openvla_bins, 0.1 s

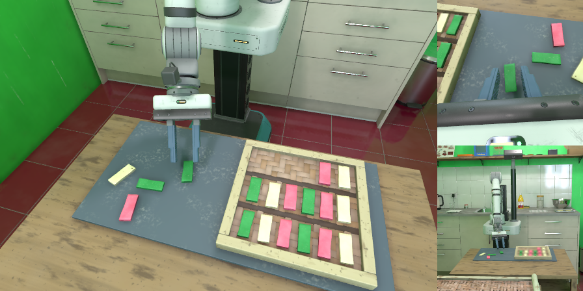R -68 22 540, 2 100 5, -100 2 2, 33. Camera 1242, -2 -68 -73

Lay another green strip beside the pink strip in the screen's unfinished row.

129 133 131 128 128 128 77
